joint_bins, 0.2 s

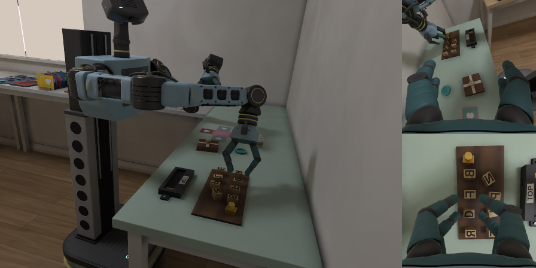R joints 94 19 -96 56 -104 102 32, 605 -229 75, 2 -41 -91, -100 -5 0, 34, tips 19 -25 131, 19 25 131, -19 25 131, -19 -25 131. L joints 35 36 -9 128 -86 91 -126, 396 82 208, 12 -82 -56, -97 3 -26, 112, tips 19 66 131, 19 -66 131, -19 -66 131, -19 66 131. Torso joints 576. Camera 680 -917 428, -27 90 -35, 95 31 8

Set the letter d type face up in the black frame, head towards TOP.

126 126 127 124 128 127 129 79 128 128 128 128 128 128 128 128 128 128 128 128 128 128 128 128 128 128 128 255 128 128 128 128 128 128 128 128 128 128 128 128 128
